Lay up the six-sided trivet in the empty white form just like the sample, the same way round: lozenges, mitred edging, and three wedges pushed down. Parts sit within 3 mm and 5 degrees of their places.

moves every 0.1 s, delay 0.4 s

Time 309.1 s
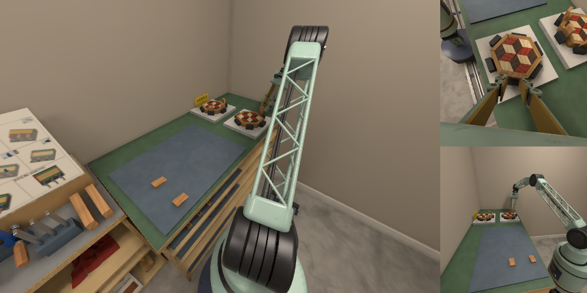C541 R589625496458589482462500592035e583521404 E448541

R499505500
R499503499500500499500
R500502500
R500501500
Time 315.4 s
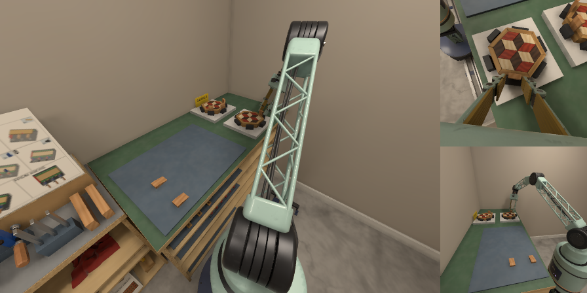C541 R588629496462591484462500593049e580518403 E448541

hold
hold
hold
hold
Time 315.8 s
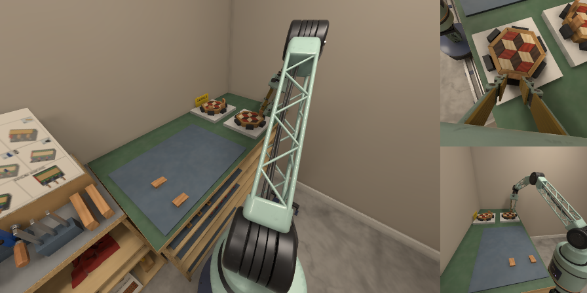C541 R588629496462591485462499593035e580517403 E448541

hold
R500494500
R500486500
R500477500
R500473500
R500471500499500500500
R499472499499502500500
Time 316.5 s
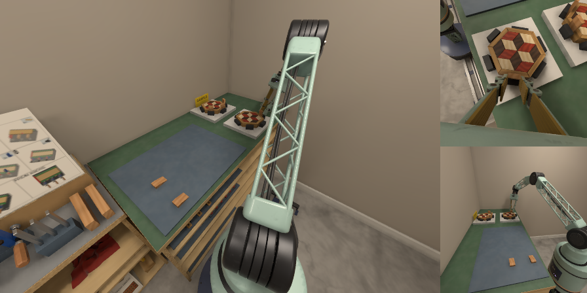C541 R588626496462591485462499593035e580516402 E448541

R496481495498507498500
R493491491498512496500
R491496489499515494500
R491496488499517494500
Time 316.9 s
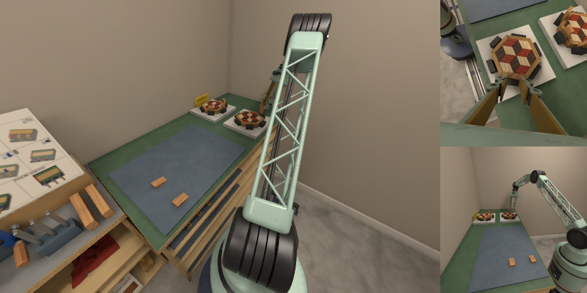C541 R588615496463592486463499593035e579512399 E448541

R490497487499518494500
R490498487499518494500
R490497487499517494500
R490498487500517495500
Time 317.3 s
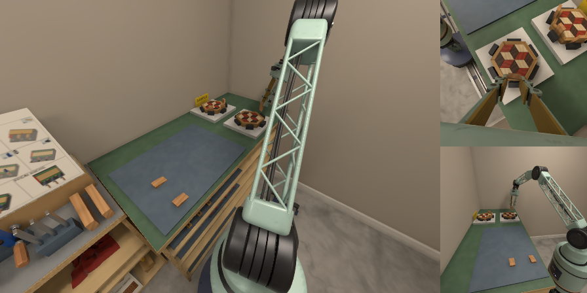C541 R585611492466593490482504598035e574500392 E448541

R490499487500517496500
R491499487500517496500
R490499488500518496500
R490499487500518496500
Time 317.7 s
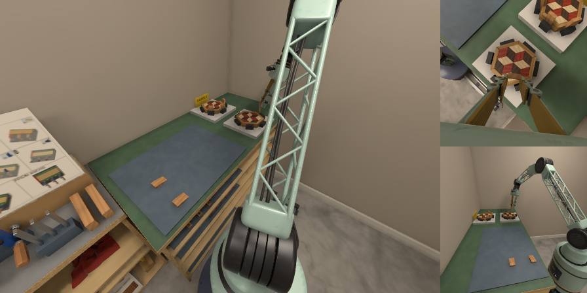C541 R581611486472596498510505599035e568487381 E448541

R490499486500517497500
R490499487501517498500
R490499488501518498500
R490499487501518498500
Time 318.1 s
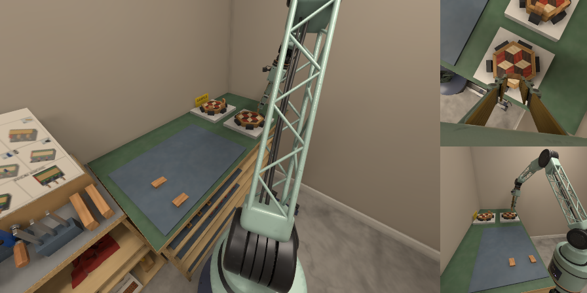C541 R576611480478597506538503593035e562478372 E448541

R490499487502518498500
R490499487502518499500
R490499486502518500500
R490500487502517500500
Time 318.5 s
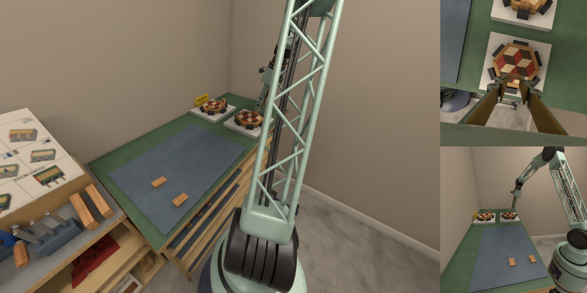C541 R572611474483598513562500579035e557470363 E448541

R490501487503517500500
R490501487503518500500
R490502487503518500500
R490503487503517501500
